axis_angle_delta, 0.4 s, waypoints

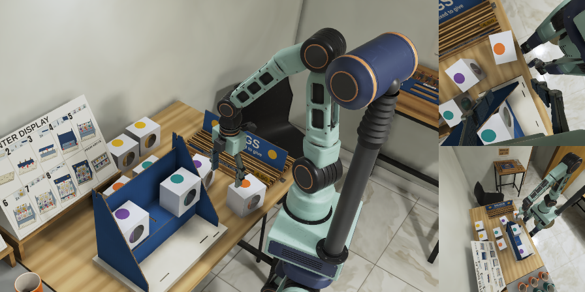R 315 -60 200, -4 -2 -100, -93 38 3, 97. Base. Camera -82 1165 1388, 26 -72 -64, -91 -40 9

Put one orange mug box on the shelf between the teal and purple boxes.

position: -4.9 -11.3 -9.4; rotation: 0.31 -0.71 -0.64 3.7
base: 0.0 0.0 0.0
